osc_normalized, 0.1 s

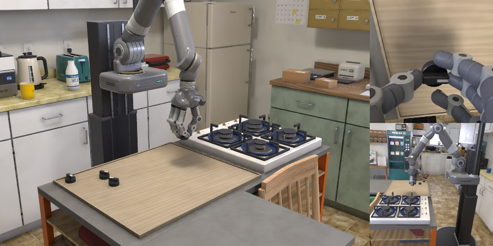R 533 -91 135, 0 -6 -100, -12 -99 6, 30, tips 0 -22 175, 30 11 175, 0 31 179, -30 12 175. Base. Camera 1625 -1164 645, -68 67 -30, 70 71 0

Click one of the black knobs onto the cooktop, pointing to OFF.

[-0.049, 0.139, 0.015, -0.003, -0.004, 0.144, 0.80, 0.000, 0.000, 0.000, 0.000, 0.000, 0.000, 0.000, 0.000, 0.000, 0.000, 0.000, 0.000, 0.000, 0.000, 0.000]
